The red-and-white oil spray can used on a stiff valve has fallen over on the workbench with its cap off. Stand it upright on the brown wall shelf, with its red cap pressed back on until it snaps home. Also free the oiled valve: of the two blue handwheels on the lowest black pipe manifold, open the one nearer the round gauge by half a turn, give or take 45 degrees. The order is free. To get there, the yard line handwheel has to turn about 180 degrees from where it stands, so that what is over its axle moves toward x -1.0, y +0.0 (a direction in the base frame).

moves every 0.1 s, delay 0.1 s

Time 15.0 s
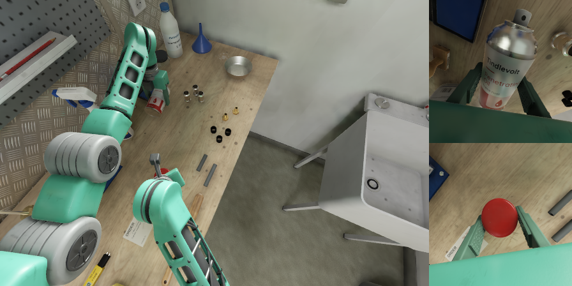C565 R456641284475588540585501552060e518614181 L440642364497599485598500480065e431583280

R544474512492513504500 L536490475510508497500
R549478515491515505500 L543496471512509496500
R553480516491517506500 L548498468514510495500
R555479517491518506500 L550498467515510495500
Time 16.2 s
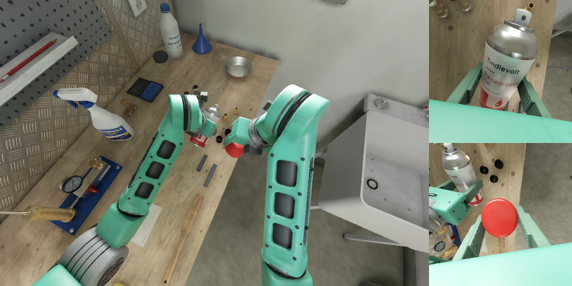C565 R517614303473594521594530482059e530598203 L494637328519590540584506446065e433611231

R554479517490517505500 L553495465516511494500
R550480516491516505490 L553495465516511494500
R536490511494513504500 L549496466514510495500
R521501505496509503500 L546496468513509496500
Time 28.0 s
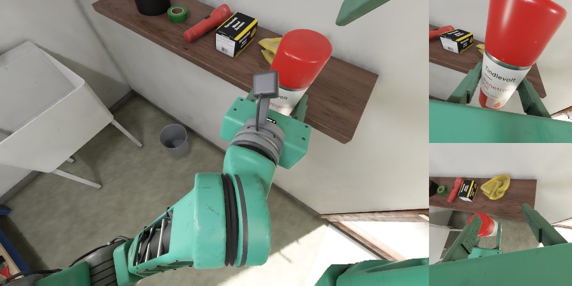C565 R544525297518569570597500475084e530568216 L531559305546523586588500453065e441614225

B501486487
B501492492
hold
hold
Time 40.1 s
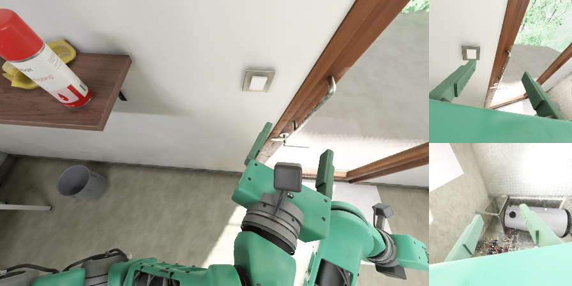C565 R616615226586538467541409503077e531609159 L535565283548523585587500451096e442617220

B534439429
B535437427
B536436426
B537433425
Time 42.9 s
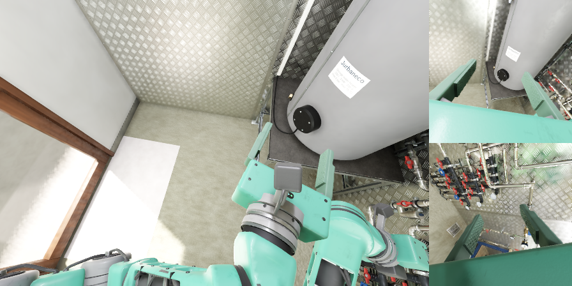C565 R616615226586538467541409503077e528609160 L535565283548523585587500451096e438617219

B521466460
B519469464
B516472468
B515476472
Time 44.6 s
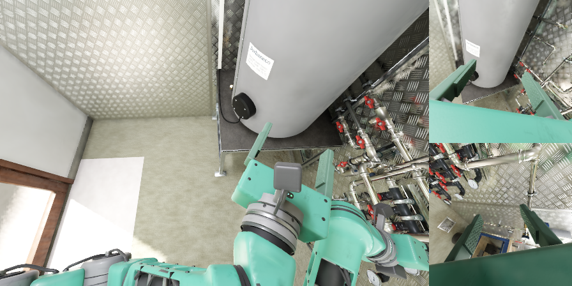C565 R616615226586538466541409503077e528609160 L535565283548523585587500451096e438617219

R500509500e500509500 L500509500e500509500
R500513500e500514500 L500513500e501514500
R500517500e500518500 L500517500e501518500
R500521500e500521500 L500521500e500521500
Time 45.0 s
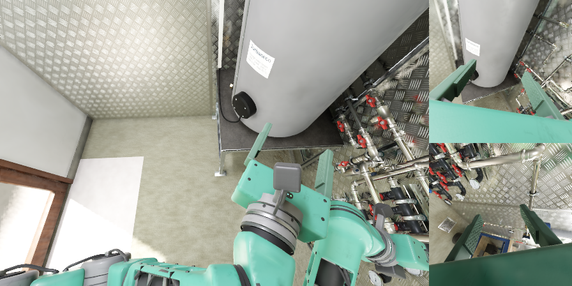C565 R616615226586538466541409503077e528610160 L535566283548523585587500451096e438618219

R500525500e500523500 L500525500e498523500
R500529500e500524499 L500529500e496525499
R500528500e500525499 L500528500e497525500
R500526500e500525499 L500526500e499525500
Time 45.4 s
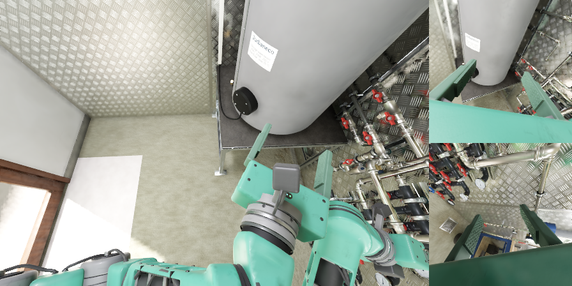C565 R616616226586538466541409503077e528610160 L535567283548523585587500451096e436619219

R500523500e500525500 L500523500e501524500
R500523500e500524500 L500523500e501524500
R500523500e500524500 L500523500e501524500
R500524500e500524500 L500524500e501524500
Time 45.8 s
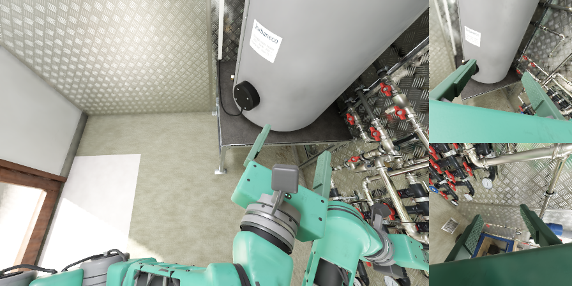C565 R616616226586538466541409503077e528609160 L535567283548523585587500451096e436617219

R500524500e500524500 L500524500e500524500
R500525500e500524500 L500525500e499524500
R500524500e500524500 L500523500e500524500
R500524500e500524500 L500524500e500524500
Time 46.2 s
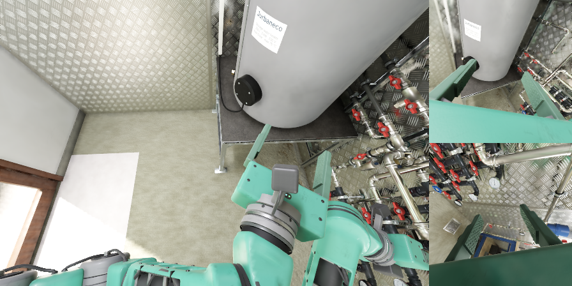C565 R616616226586538466541409503077e528609160 L535567283548523585587500451096e436617219

R500522500e500524500 L500523500e501524500
R500523500e500524500 L500524500e500524500
R500524500e500524500 L500524500e500524500
R500525500e500524500 L500525500e499524500
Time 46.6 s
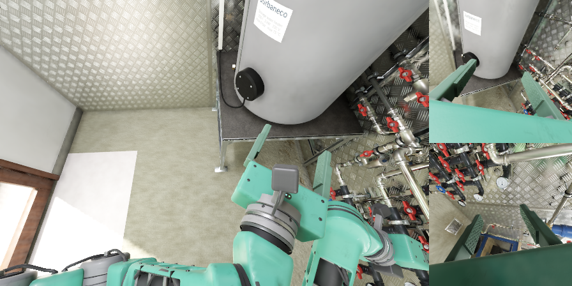C565 R616616226586538466541409503077e528610160 L535567283548523585587500451096e437618219

R500523500e500523500 L500523500e500523500
R500523500e500523500 L500522500e500523500
R500523500e500523500 L500522500e500523500
R500523500e500523500 L500523500e500523500
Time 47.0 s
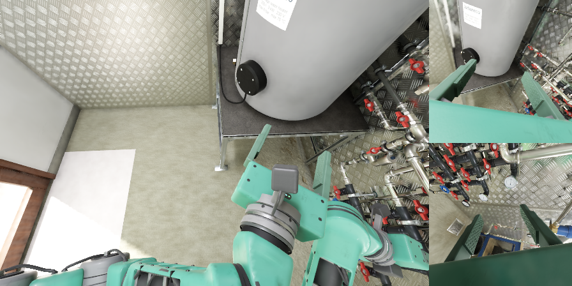C565 R616616226586538466541409503077e528609160 L535567283548523585587500451096e436617219

R500522500e500522500 L500523500e500523500
R500521500e500522500 L500522500e501522500
R500522500e500522500 L500522500e500522500
R500522500e500522500 L500521500e500522500
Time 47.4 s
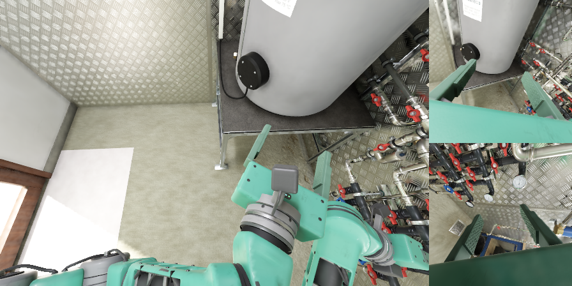C565 R616616226586538466541409503077e528609160 L535567283548523585587500451096e437617219

R500522500e500522500 L500522500e500522500
R500522500e500522500 L500522500e500522500
R500522500e500522500 L500522500e500522500
R500519500e500521500 L500519500e502521500
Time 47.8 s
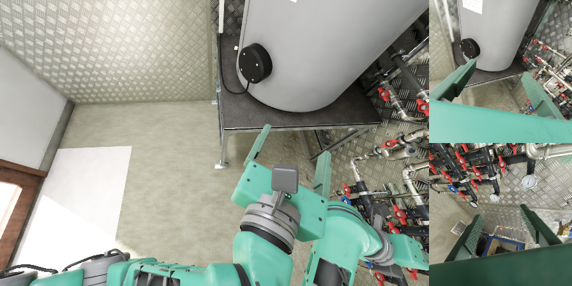C565 R616616226586538466541409503077e528609160 L535567283548523585587500451096e437617219

R500516500e500520501 L500516500e504520501
R500511500e500515501 L500511500e503515501
R500507500e500509500 L500506500e502509500
R500502500 Le501503500
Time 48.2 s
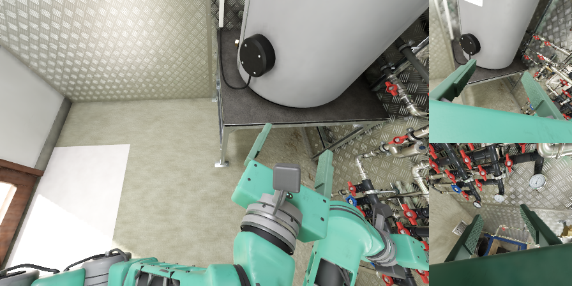C565 R616615226586538466541409503077e528609160 L535566283548523585587500451096e438617219

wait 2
L500501500
hold
R500501500
R502507498495500499500
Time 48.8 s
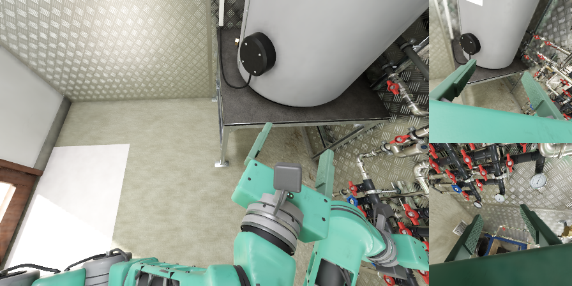C565 R616615226586538466541409503077e528609160 L535565283548523585587500451096e438617219

R505515496489499497500
R509528492479499495500
R512538490471498493500
R513546489466497493500
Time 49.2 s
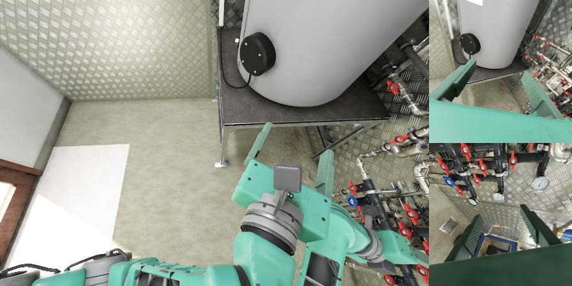C565 R619622223588526461537409521077e528610160 L535565283548523585587500451096e438617219

R514547490464496494500
R515550491461495496500
R516554492459494498500
R516556492458492500500e503511506
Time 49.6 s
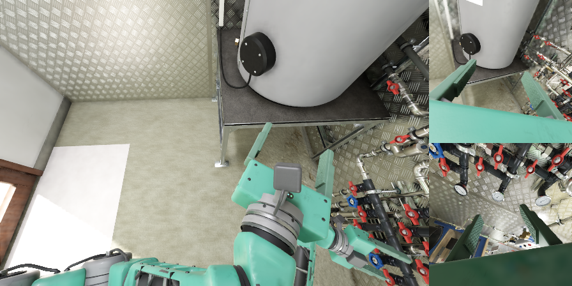C565 R625641220591499459528429565077e528616162 L535565283548523585587500451096e438617219

R516557492458492502500e504510507
R515557493460491505500e504508508
R515556495462491507500e504509507
R515556496463491509500e504508505 Le497497500
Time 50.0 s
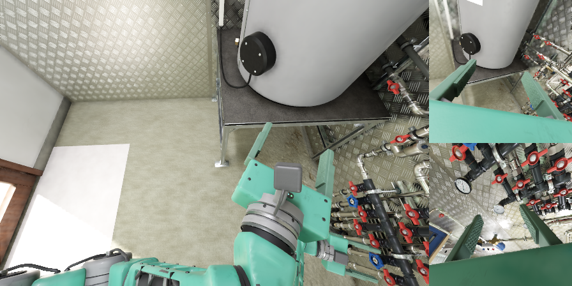C565 R631663217595483475520476595077e530620165 L535565283548523585587500451096e438617219

R515557495464490510500
R516558495464490512500
R517559495465489513500
R520548497471491512500
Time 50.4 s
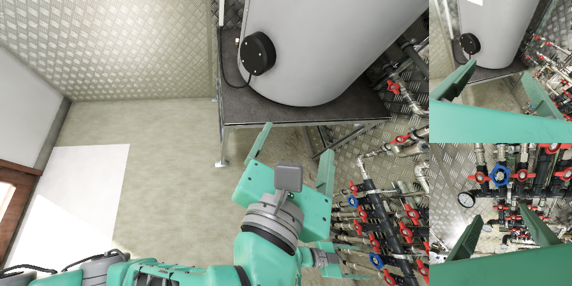C565 R637685215599489495507528596077e532623168 L535565283548523585587500451096e437616219

R522535497480494509500
R520517500490497505500
R514507500
R507501500
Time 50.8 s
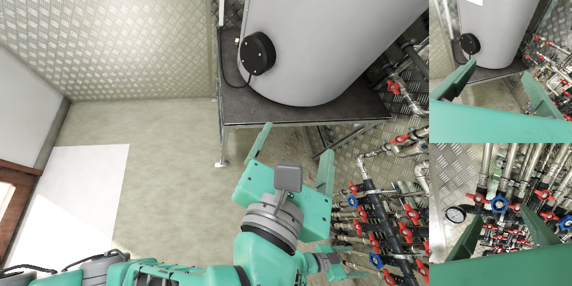C565 R645697214600499505497550586077e537625171 L535565283548523585587500451096e437616219

R503501499500500501500
hold
R501499501
hold
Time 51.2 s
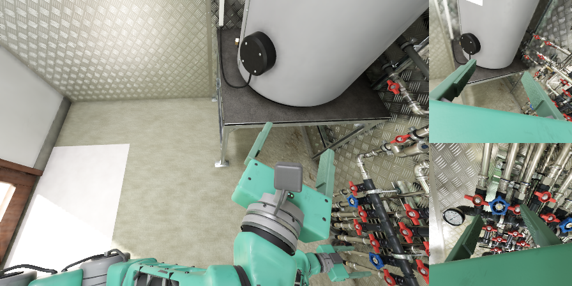C565 R646698214600500505496551586077e538625171 L535565283548523585587500451096e437616219

hold
hold
R505499500
R511498500
R520497501
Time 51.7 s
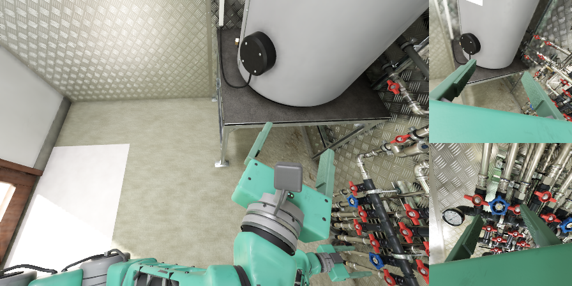C565 R648697214600500505496550586077e538625172 L535565283548523585587500451096e437616219

R526497501
R528497502
R526498501
R520500501
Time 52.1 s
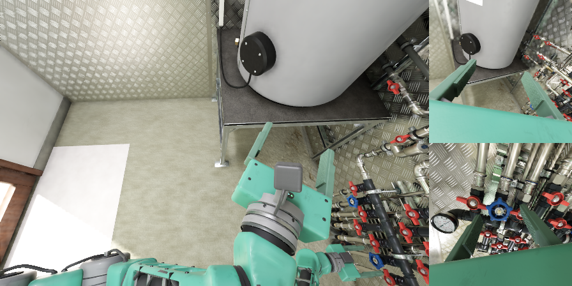C565 R657696215600500505496550586077e543625174 L535565283548523585587500451096e437616219

R513501500500500500466
R506501500
R502500500
hold
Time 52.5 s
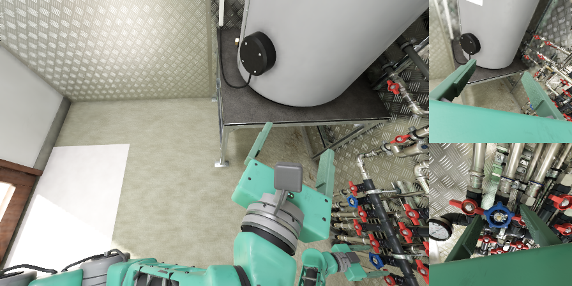C565 R662696215600500505496550586077e548625177 L535565283548523585587500451096e437616219

hold
hold
hold
hold
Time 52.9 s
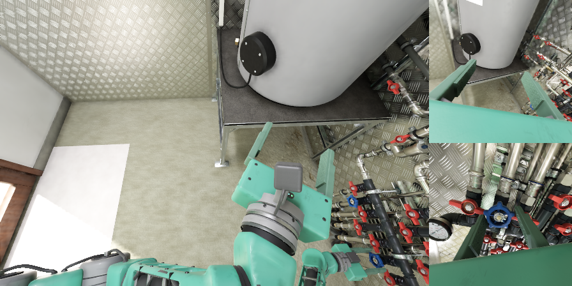C565 R662696215600500505496550586054e548625177 L535565283548523585587500451096e437616219

hold
hold
R500499499498500500500
R500499499493500500500
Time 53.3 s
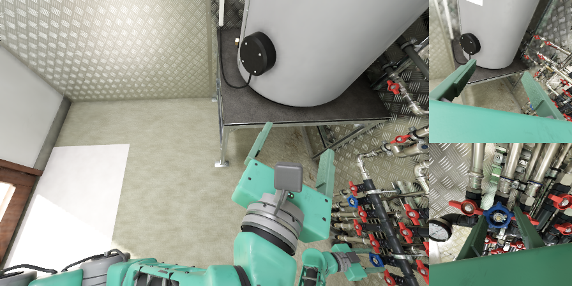C565 R662696215600500505496549587052e548625177 L535565283548523585587500451096e437616219

R500500499487500500500
R500500499478500499500e499501498
R500500499470500499500
R500500499463499498500
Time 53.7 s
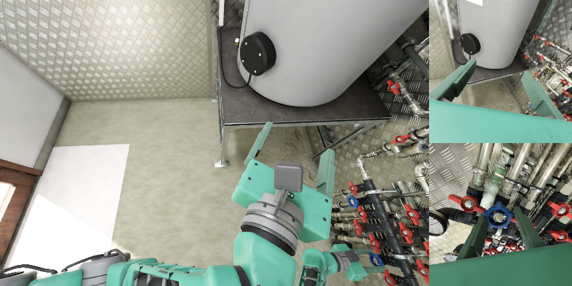C565 R662696215600500504497569573052e548625176 L535565283548523585587500451096e438616219

R500500499459499498500
R500499498457500498500
R500499498456500498500
R500499498456500498500
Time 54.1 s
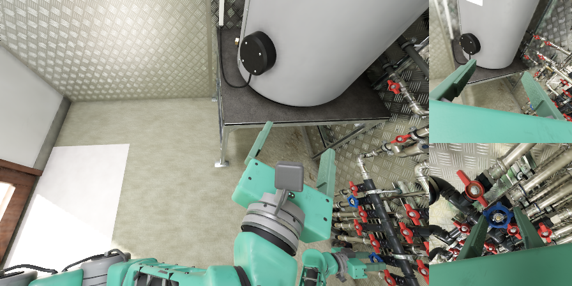C565 R662697215600500505498594534052e548624177 L535565283548523585587500451096e438616219

R500499498456500498500
R500498499457500498500
R500498499456500498500
R500498499456500498500
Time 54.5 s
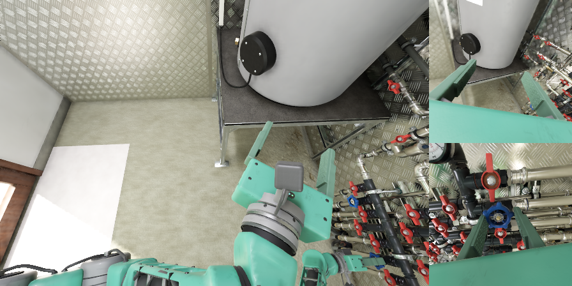C565 R662697214600500505501598478052e549623177 L535565283548523585587500451096e438616219

R500498499456500498500
R500497499456500497500
R500497499456500497500
R500497500457500497500
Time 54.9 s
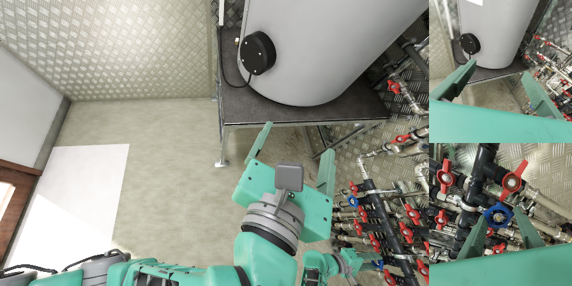C565 R662696214600500505503570429052e550622178 L535565283548523585587500451096e438616219

R500497500456500497500
R500497500456500497500
R500497501457500497500
R500497501457500497500
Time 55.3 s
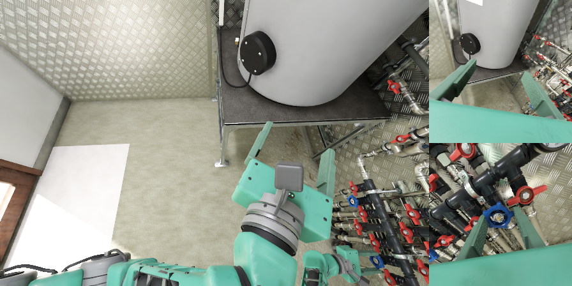C565 R662696213600500505505521402052e551621178 L535565283548523585587500451096e438616219

R500497501457500498500
R500498501460500498500
R500498501465500498500
R500498501472499498500
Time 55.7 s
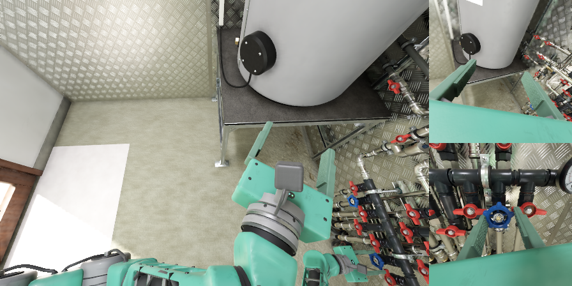C565 R662695213600500504504464407052e552619179 L535565283548523585587500451096e438616219

R499499501479499499500
R500499501488500499500
hold
hold
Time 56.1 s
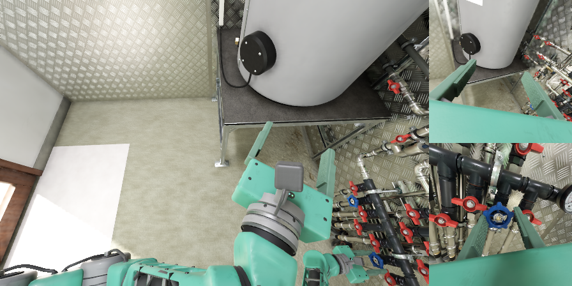C565 R662695213600500505504448414052e552619179 L535565283548523585587500451096e438616219

hold
R499499501498500500524
hold
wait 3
R499502499
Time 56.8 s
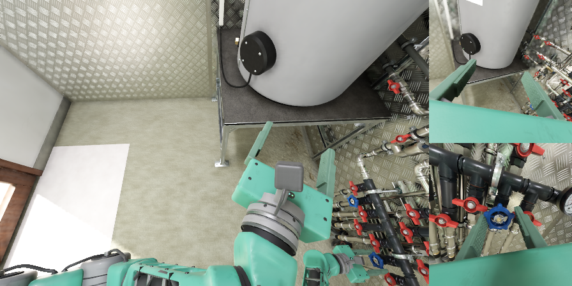C565 R662695214600500505504448415059e552619179 L535565283548523585587500451096e438616219

hold
hold
R497500500
R492500500e490503495
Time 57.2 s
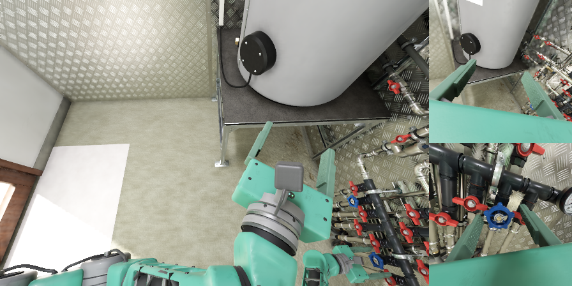C565 R661695214600500505504447415076e552619179 L535565283548523585587500451096e438616219

R481500499500500500524e480506489
R469501498e469509483
R459501497e463509478
R454501497e463507477
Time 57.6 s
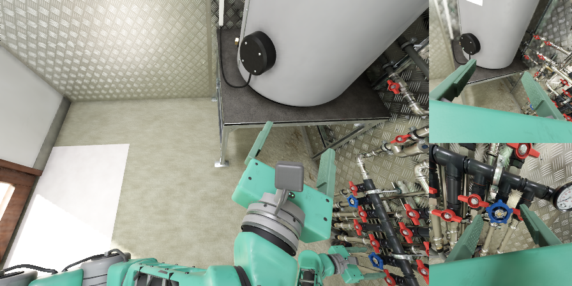C565 R655695213600500504504447415076e544621175 L535565283548523585587500451096e438616219

R454499498e471500480 Le499500500
R455499498
R462499498
R473500499
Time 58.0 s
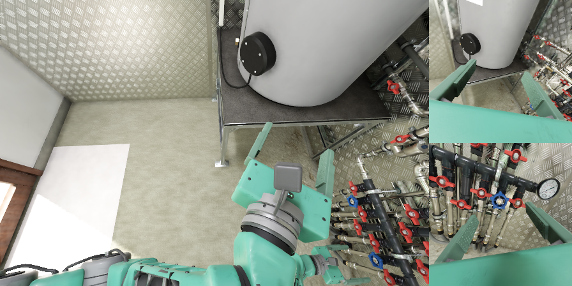C565 R637696212600501504504447415100e532622167 L535565283548523585587500451096e438617219

R485500499
R494500500
hold
hold
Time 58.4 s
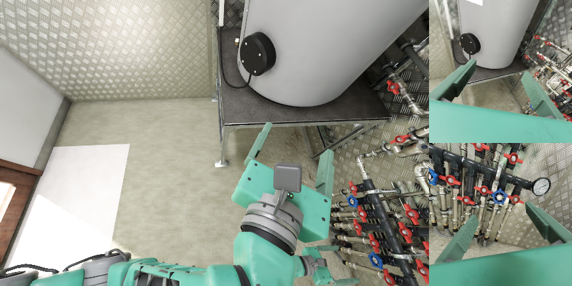C565 R629696212600501505504447415100e529621164 L535565283548523585587500451096e438617219

hold
hold
hold
hold
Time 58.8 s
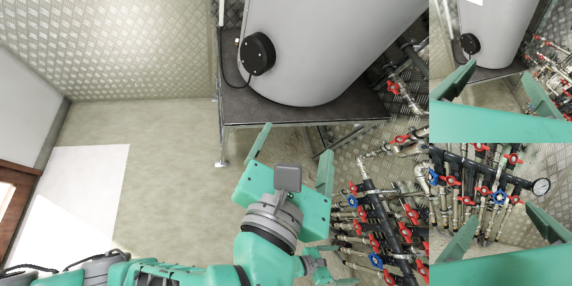C565 R629696212600500505504447415100e529621164 L535565283548523585587500451096e438617219

hold
hold
hold
hold
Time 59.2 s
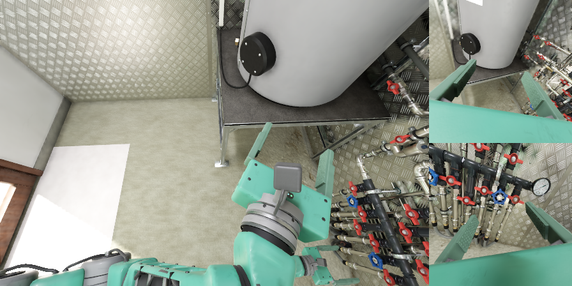C565 R629696212600500505504447415100e529621164 L535565283548523585587500451096e438617219

done
